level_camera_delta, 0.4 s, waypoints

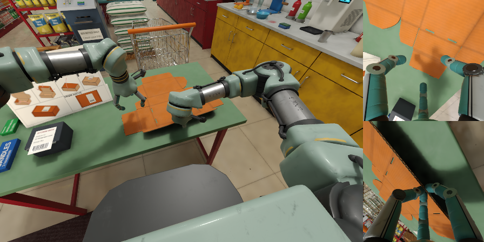R 5 497 426, 4 87 49, -75 35 -56, 0, tips 0 -5 144, 11 5 146, -5 3 146. L -226 418 459, -5 97 22, 96 11 -25, 81, tips 0 49 147, 42 -24 146, -42 -25 146. Base. Camera 544, 0 77 64, 100 0 0

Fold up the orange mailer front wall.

R480503476499497500533t500523483i468483473m531482470 L500501501500500500501t500500500i500500500m500500500 B514472508
